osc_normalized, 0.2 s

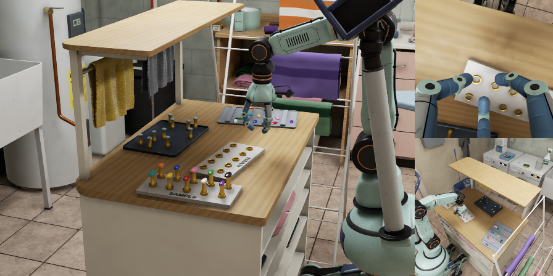R 330 -17 954, -1 -1 -100, 32 95 -1, 38, tips 0 -27 146, 23 14 147, -23 13 147. Base. Camera -60 1735 1600, 29 -89 -36, -95 -31 0

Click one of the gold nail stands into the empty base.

[0.097, -0.024, -0.007, -0.013, -0.050, -0.014, 0.46, 0.000, 0.000, 0.000, 0.000, 0.000, 0.000, 0.000, 0.000, 0.000, 0.000, 0.000, 0.000]
